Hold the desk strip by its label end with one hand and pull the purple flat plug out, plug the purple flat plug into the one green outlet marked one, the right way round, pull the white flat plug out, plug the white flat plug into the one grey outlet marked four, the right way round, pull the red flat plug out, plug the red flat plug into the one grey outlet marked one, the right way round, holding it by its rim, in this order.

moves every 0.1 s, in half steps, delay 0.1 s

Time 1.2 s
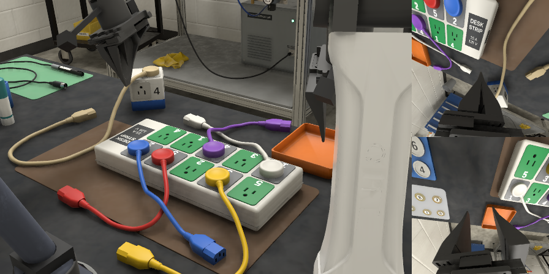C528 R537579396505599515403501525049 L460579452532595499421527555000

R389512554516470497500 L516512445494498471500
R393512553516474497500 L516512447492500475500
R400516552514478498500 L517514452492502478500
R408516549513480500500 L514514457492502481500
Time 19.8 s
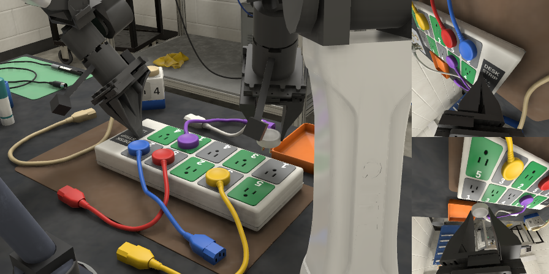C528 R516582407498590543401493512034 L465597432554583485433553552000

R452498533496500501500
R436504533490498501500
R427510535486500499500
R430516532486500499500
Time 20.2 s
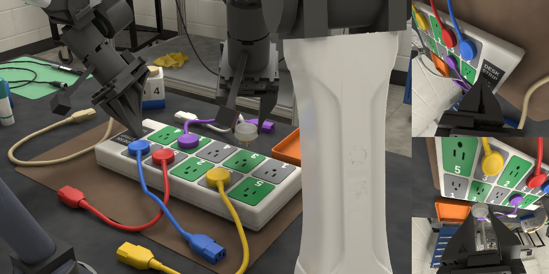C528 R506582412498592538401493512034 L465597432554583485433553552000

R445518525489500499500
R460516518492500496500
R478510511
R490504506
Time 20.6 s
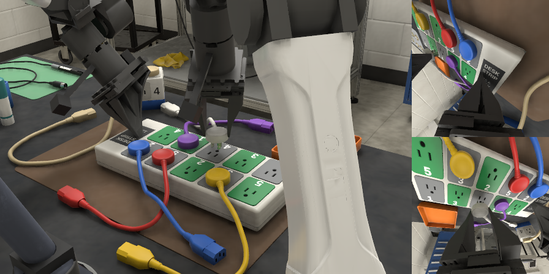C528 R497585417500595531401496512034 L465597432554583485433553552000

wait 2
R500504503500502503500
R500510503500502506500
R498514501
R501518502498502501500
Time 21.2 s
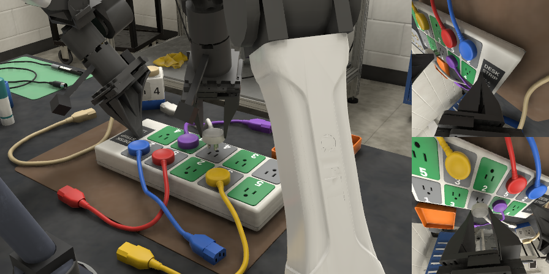C528 R496586417498595531401494513034 L465597432554583485433553552000

R503524500497502500500
R503532495494502500500
R503534495
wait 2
R505506503499500498500
R505484512504500499500
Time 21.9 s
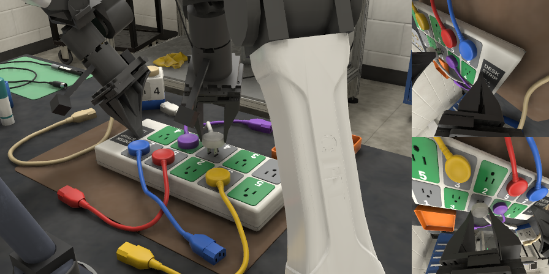C528 R496587416498595530401494513034 L465597432554583485433553552000

R503486513
R502496514
R503508510504500499500
R502512509504500499500
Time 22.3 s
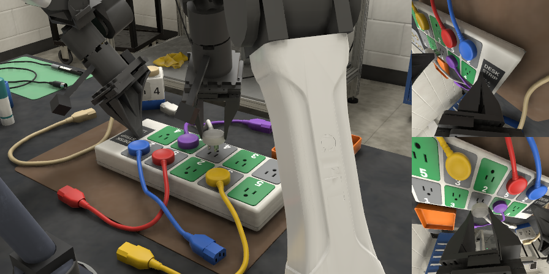C528 R497586417499595530401495513034 L465597432554583485433553552000

R504522502499502498500
R507526496496502498500
R508526494
R508522494495500497500
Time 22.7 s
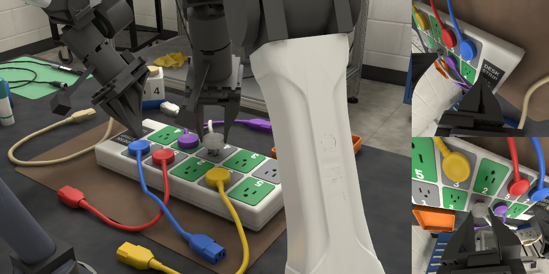C528 R496588417499595531401495513034 L465597432554583485433553552000

hold
hold
R510552471482500494500
R513584450468500490500
R523606428456500488500
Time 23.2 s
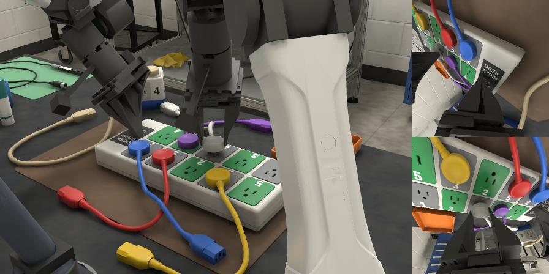C528 R496590417499595531401495512034 L465597432554583485433553552000

R530624405445500484500
R531642385435498482500
R540656367426500481500
R540662354422500479500
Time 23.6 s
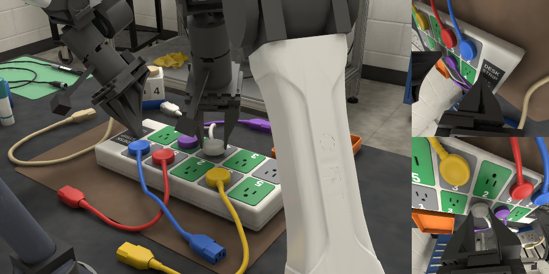C528 R496592416499596528401496512034 L465597432554583485433553552000

R543668346418500477500
R546662344417500479500
R541646353422500479500
R530608396446500485500
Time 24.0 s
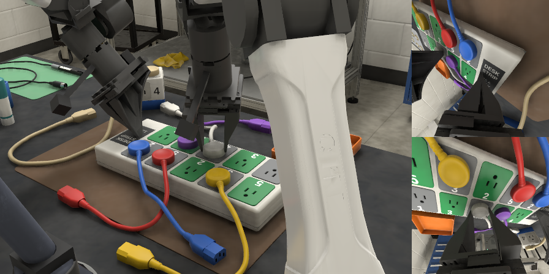C528 R496594415500596527401496512034 L465597432554583485433553552000

R519564445471500493500
R507512489496500498500
R498468520514500504500
R500476516
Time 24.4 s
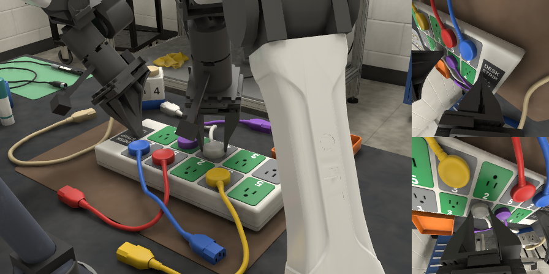C528 R496592417499595531401495513034 L465597432554583485433553552000

R501494504506500500500
R503498503502500499500
R504498505
hold
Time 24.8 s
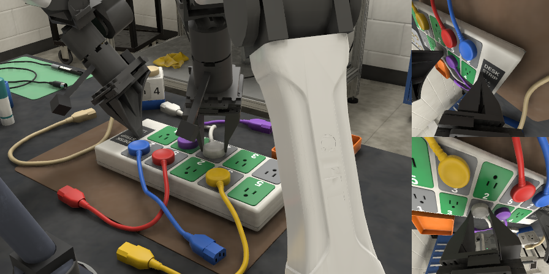C528 R496592417499595531401494513034 L465597432554583485433553552000

hold
R500500500500500500515
R499500496498500501500
R502486499
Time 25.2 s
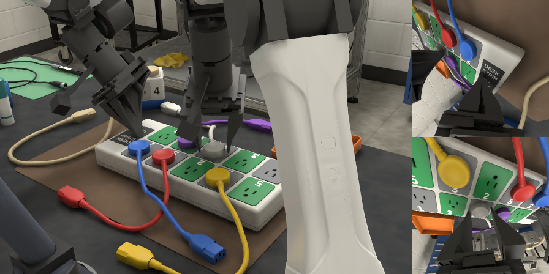C528 R496592417498595531401494512049 L465597432554583485433553552000

R497468500500498500500
R497464503504492499500
R494474500503482497500
R489486496499466493500
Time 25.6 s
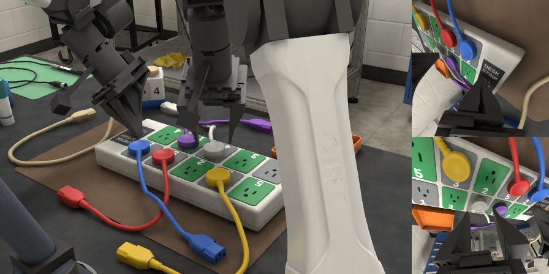C528 R496587417498595532401494509049 L465597432554583485433553552000

R485488497497450490500
R479492497497436487500
R478494495496424485500
R475498492494414484500
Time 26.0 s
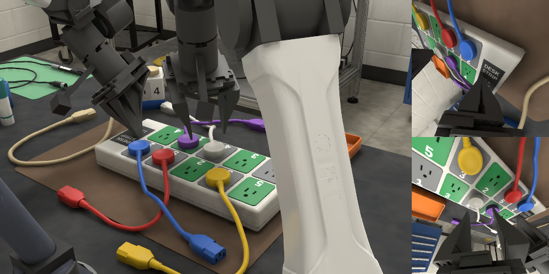C528 R493585416494595529404502473049 L465597432554583485433553552000

R474498493494406484500
R471498493493400485500
R469498494494396487500
R469500494493394488500
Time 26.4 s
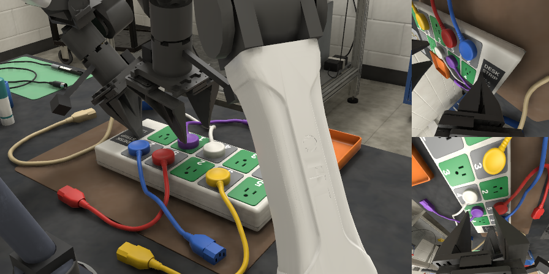C528 R488584415488597520441509420049 L465597432554583485433553552000

R469502492494396490500
R469504494494400492500
R471506493493406495500
R472508495493414498500
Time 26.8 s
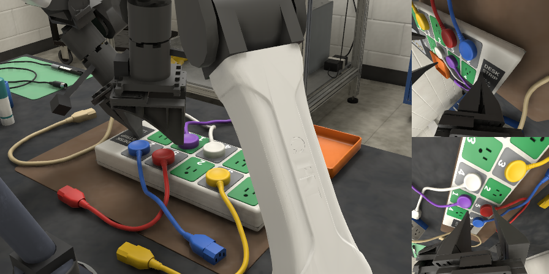C528 R482584414485599506508507401049 L465597432554583485433553552000

R475510495493422501500
R478512495494436502500
R481512495494446502500
R486512496494460502500
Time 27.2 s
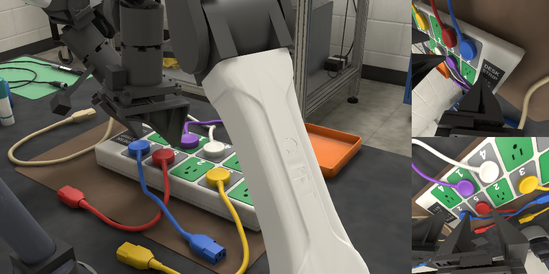C528 R478585414485599495555504417049 L465597432554583485433553552000

R490514498494474502500
hold
R493506498497494500500
R496502498
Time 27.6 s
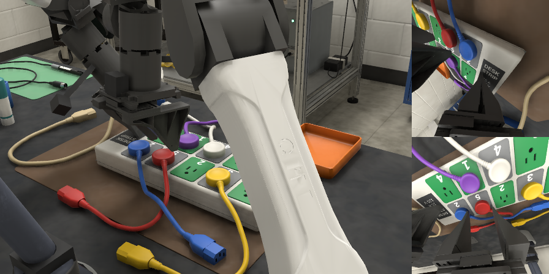C528 R476587413485598490567503426049 L465597432554583485433553552000

hold
hold
R499506493498500501500
R499506490500500503500
R497508487
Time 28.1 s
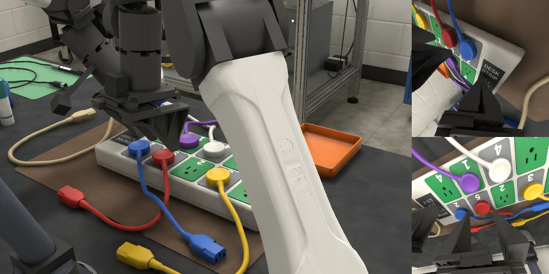C528 R476588413484598490567503426049 L465597432554583485433553552000

R495506491501498502500
R499506498
R497510500
R494508500
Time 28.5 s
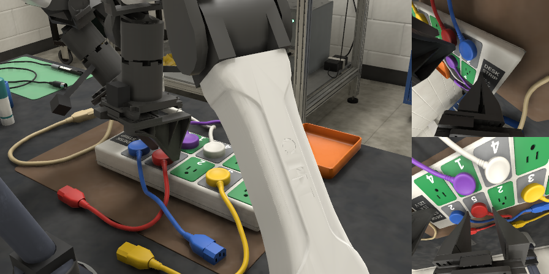C528 R476590412485598489568503426049 L465597432554583485433553552000

R498504501
hold
R494496500
hold
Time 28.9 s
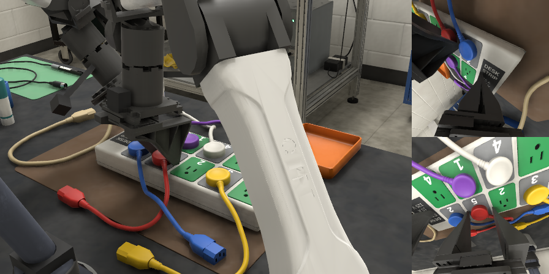C528 R476592412485598489568503426049 L465597432554583485433553552000

hold
R497490503503500503460
R495488504503500503460
R491490505501498502460
R495488504
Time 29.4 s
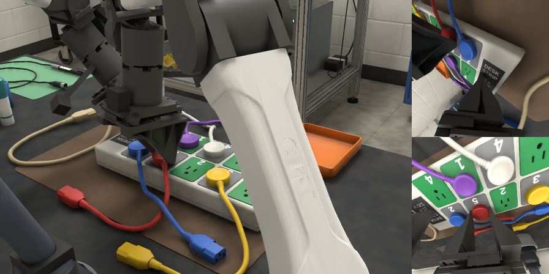C528 R476592412484598489568503426034 L465597432554583485433553552000

R497488505504500502500
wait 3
R498466510509500505500 L377610434485510570500
R496442517515500508500 L372612432484510571500
R488422520517498520500 L372612432
R484404524519498529500
R486400527532500507500
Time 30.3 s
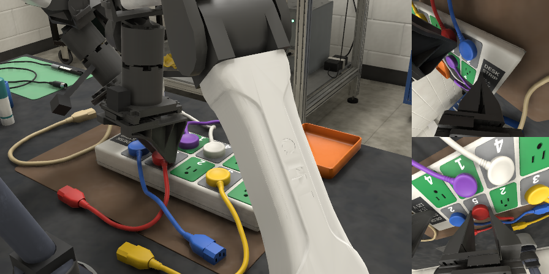C528 R477591412482598488567503426034 L465597432554583485433553552000

R490400529541502484500
R492402528531502503500
R489402525518498534500
R485400526525498518500
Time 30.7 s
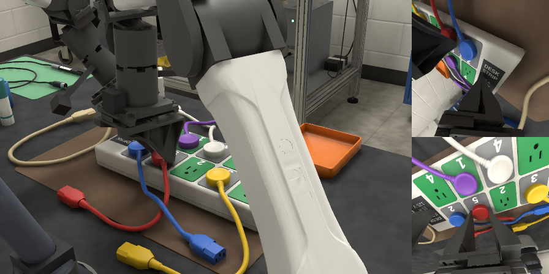C528 R477591412487599491567502426034 L465597432554583485433553552000

R491400526539500488500
R489400527532500504500
R489402525517500533500
R488400526524500519500
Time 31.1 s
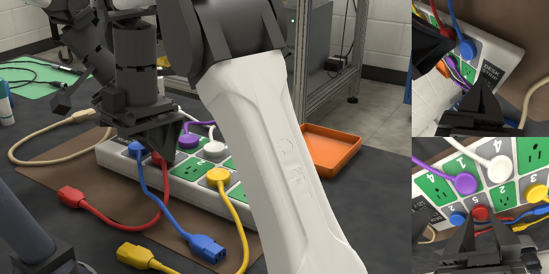C528 R477591412487599491567502426034 L465597432554583485433553552000

R489398527539500488500
R491400526532500504500
R488402523517498536500
R485400523519498531500
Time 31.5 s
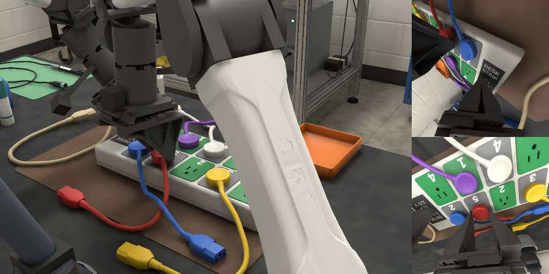C528 R476590412487599492567502426034 L465597432554583485433553552000

R485398523531500506500
R491404526534502497500
hold
hold
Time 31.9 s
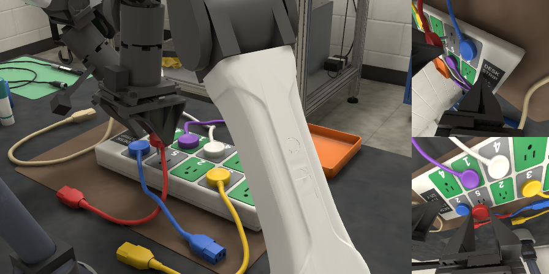C528 R475582414481598497567510427034 L465597432554583485433553552000

hold
R505472503508506504500
R513474503507514502500
R518480500503528500500
